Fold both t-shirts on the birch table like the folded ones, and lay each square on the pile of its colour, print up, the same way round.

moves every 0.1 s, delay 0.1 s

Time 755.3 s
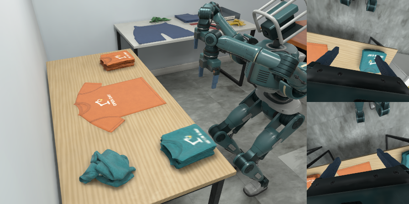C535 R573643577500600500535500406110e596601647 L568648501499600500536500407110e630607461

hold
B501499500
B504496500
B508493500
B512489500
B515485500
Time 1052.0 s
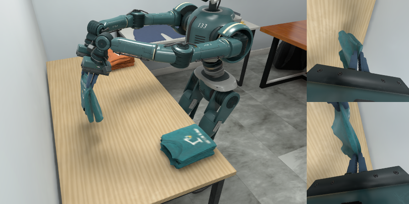C535 R422636499467591473413460470006e481596576 L434636470459591494415460466006e531599468

hold
hold
hold
hold
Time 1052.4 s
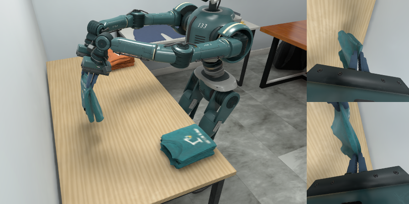C535 R422636499467591473413460470006e481596576 L434636470459591494415460466006e531599468

hold
hold
hold
hold
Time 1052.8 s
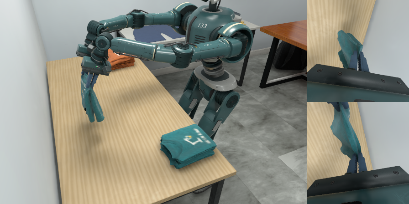C535 R422636499467591473413460470006e481596576 L434636470459591494415460466006e531599468

hold
B499502500
B497505501
B494510502
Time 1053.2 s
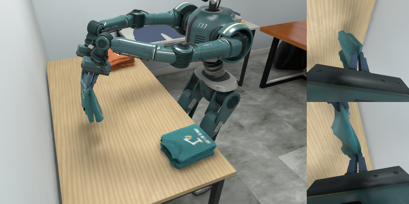C535 R422636499467591473413460470006e481596576 L434636470459591494415460466006e531599468

B491514502
B488518502
B486521503
B485525504
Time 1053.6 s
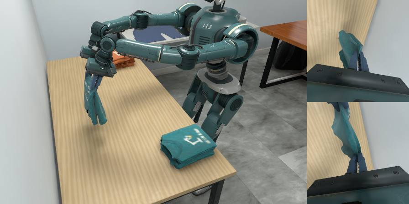C535 R430636493467591473414460470006e489596570 L442636464459591494415460465006e540599462

B483528504
B481530505
B480532505
B479534505
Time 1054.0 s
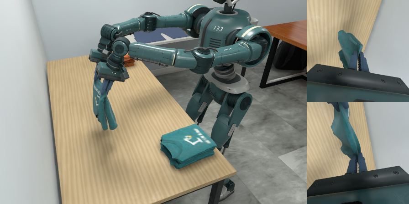C535 R444636483468591472414460468006e502596560 L456636454459591493416460464006e555599453

B477536505
B476537506
B477537506
B477537506
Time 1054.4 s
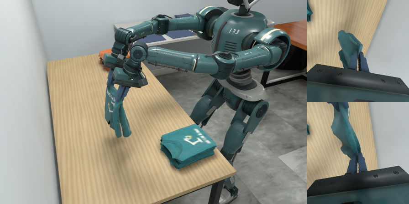C535 R459636472468591472415460467006e514596551 L472636443459591492416460463006e568599445

B477536505
B478536505
B479534505
B480532505
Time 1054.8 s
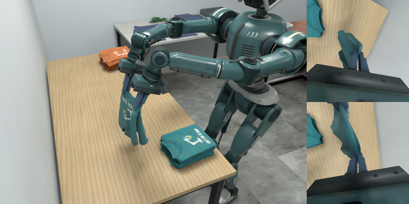C535 R479636458469590471415460466006e534596537 L492636429459591492417460461006e590599432

B481529504
B483527504
B485524504
B487520503
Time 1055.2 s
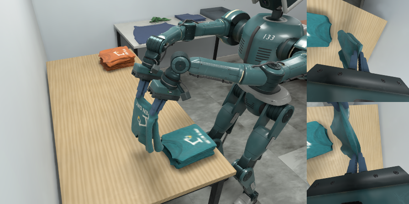C535 R493636448469590471416460464006e547596528 L507636420460591491418460460006e604599424

B490517502
B492513502
B495509502
B497504501
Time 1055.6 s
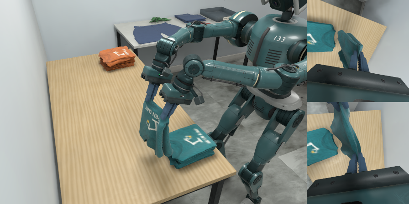C535 R500636443469591471416460464006e553596524 L514636415460591491418460460006e611599420

hold
hold
hold
hold
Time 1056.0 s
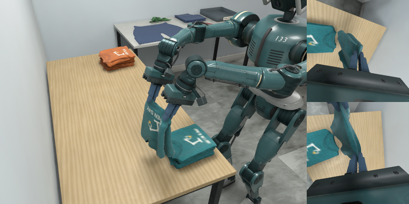C535 R501636443469591471416460464006e553596524 L515636415460591491418460460006e611599420

hold
hold
R500500500 L500500500
hold
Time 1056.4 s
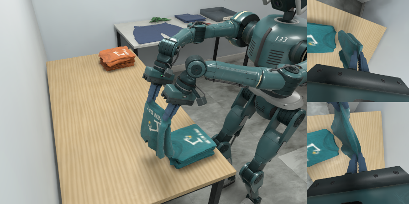C535 R501636443469591471416460464006e553596524 L515636414460591491418460460006e611599420

hold
hold
hold
hold
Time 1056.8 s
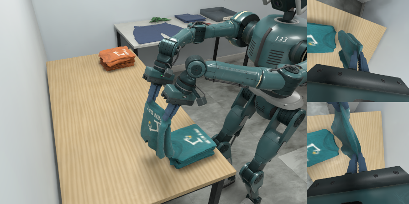C535 R501636443469591471416460464006e553596524 L515636414460591491418460460006e611599420

hold
hold
hold
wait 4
R499511501500500501500 L499510501499500501500
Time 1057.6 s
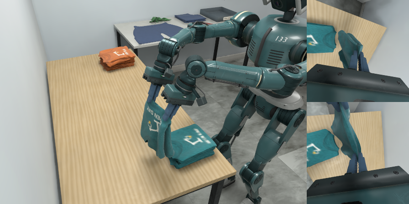C535 R501636443469591471416460464006e553596524 L515637414460591491418460460006e611599420

R499522501499500501500 L499521503
R500525501499500501500 L501525504499501502500
R504522502499500502500 L504522505498501502500
R509520505499500503500 L509520506498500502500
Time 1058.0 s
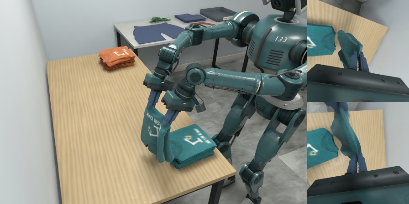C535 R501645443468590470416458465006e551600526 L515645416458590489418457461006e612603418

R512518507499500503500 L512518508499499503500
R515516509499500502500 L516516508
R519513509499500502500 L519514509499500502500
R521512510499500502500 L521513510499500502500
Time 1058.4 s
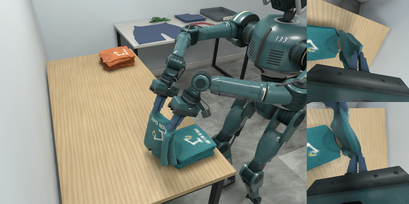C535 R508653447464588468418454466006e546603537 L522653420454588487420453462006e620609410

R520512510 L521511511
R520512510499500501500 L520511511500500501500
R520512510499500502500 L520513510499500502500
R520512510 L520513510499499502500
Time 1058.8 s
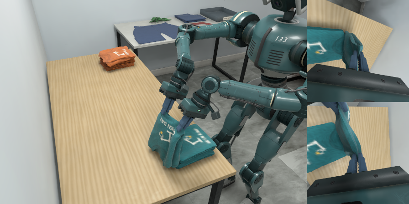C535 R517659451461586466419451467006e544605544 L531659424452586486422450463006e627612404

R519513510500500502500 L520513510500499502500
R519514510499500502500 L519513509499500502500
R519514509499500502500 L519514509
R519514509500500502500 L519515510499500501500
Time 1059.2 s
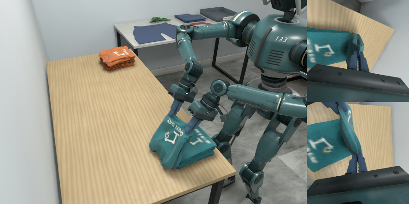C535 R525664455459585465420449468006e543606548 L539664428450585484423448463006e632615401

R519514509500500502500 L519514509499499502500
R518515510499501502500 L519515509500499502500e511507495
R517516510499501502500 L518515509500500502500e509505496
R518516509499500502500 L518516510499500502500
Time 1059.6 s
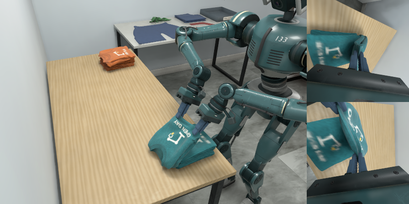C535 R533670460457583465422446469006e543609550 L547670432448583483425445463006e637618399

R518516509499500502500 L518516509499500502500
R518516509499500502500 L518516509499500502500e511516499
R517516509499500502500 L518516509499499502500e512522501
R518517509499500503500 L518516509499499502500e513525502
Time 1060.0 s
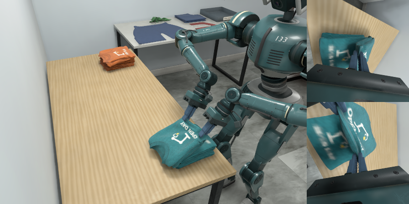C535 R541677463454581463423443470006e543614552 L555678436445582482427443464006e641623398

R517517509499501503500 L517517509499500503500e514525503
R517517508499501503500 L517517509498500503500e515525504
R516515507499500503500 L516515508499500503500e514523505
R510510505 L510509504e509513503
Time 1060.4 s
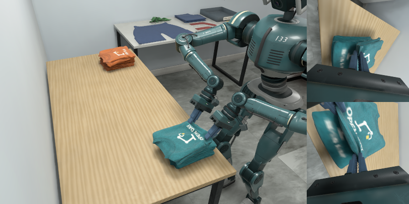C535 R549686468450578462426439472006e544621552 L563686441442579480429439465006e649636399

R503503502 L503503501e504505501
hold
hold
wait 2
R504503502 L504504502499499501500
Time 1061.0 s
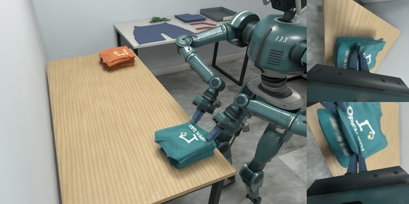C535 R550687468450578462426439472006e544621552 L564687441441579480429438465006e650638400

R507507504499500501500 L507507504e506511504
R509509504 L509508505499499501500e508513504
R509508504500500501500 L509507504e508511503
R510507505 L510507504499500501500e507508502
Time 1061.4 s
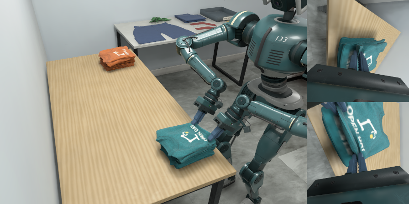C535 R553689469450577461426438472006e545623552 L567689443441578478431437465006e652641401

R510506505 L510507504e505503500
R506504503 L506504503e502501500
hold
hold
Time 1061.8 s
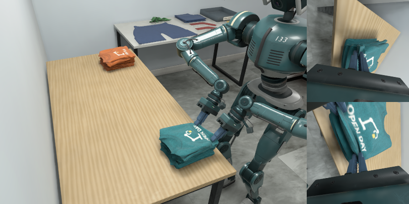C535 R556691471449577461427437473006e545626551 L570691444440577478431436466006e654643401

hold
R501501501501500500518 L501501500501500499518
R500500501 L500500500
R500499500 L499498500500500500500
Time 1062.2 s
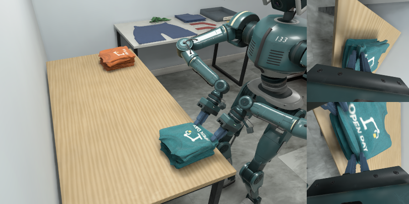C535 R556691471448577462427437472021e545626551 L570691444440577478431437465021e654643401

R501500500500500499500 L499497500e502504502
R499498500 L500497500e504506503
R499497500 L500498500e503505502
Le501502501
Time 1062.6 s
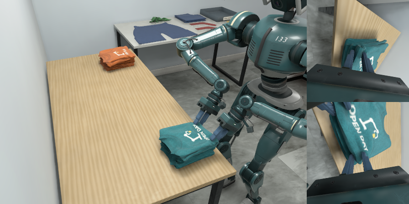C535 R556690471449577462427438472024e545625551 L570690444440577478431436465024e655645402

hold
hold
hold
R508495504500500499500 L509495505501500499500
R517489509501500498500 L518489509502500498500
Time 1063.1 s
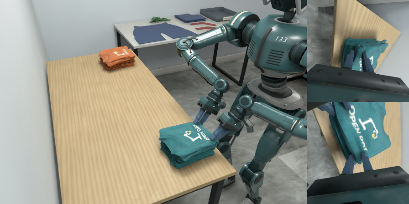C535 R558690472450577462426438472024e545625552 L572689445441578478430437465024e655645402

R519486510502500498500 L520486509502500497500
R516485508502500497500 L517485508502501496500
R514483507502499495500e497488501 L514482508502501495500
R513481506503499493500 L512480507503501493500
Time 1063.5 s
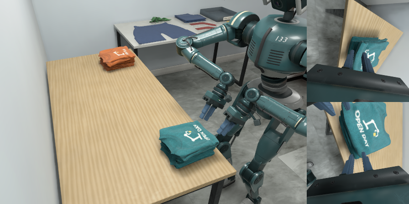C535 R565683476454581464423443470024e544622552 L579682449445582481427442464024e656643400

R511478505504499493500 L511479506504501493500
R509478505504499493500 L509478504504501493500
R507477504503499493500 L507477503503501493500e489487496
R506476502503499493500 L505476503503501493500e487486497
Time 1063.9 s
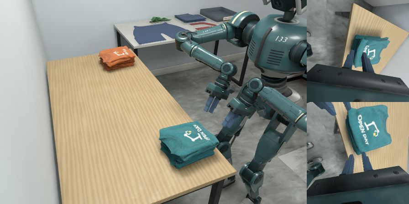C535 R570673478464587467418453466024e543615553 L584673451454588487421453462024e653638399

R504476501504499494500 L504476502503500494500e489488498
R503476501504499494500 L503476502503500494500e488488499
R502475501503499494500 L502475501503501494500
R501477501502500494500 L501477501503501494500
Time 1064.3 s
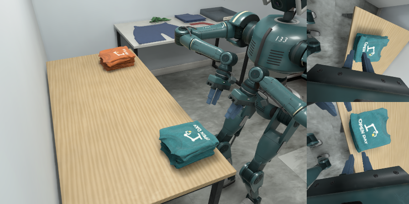C535 R571662479472592471415463462024e542609554 L585662452462592492416462461024e648633398

R500485500502500496500 L501486501
R500495500 L500495500
hold
hold
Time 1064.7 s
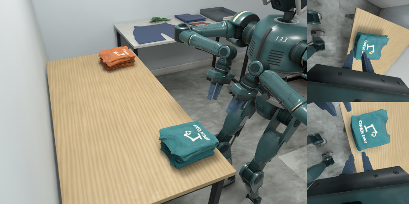C535 R571658479476593473414466462024e542607555 L585658452465593493415465460024e646631398

hold
hold
hold
L499501500
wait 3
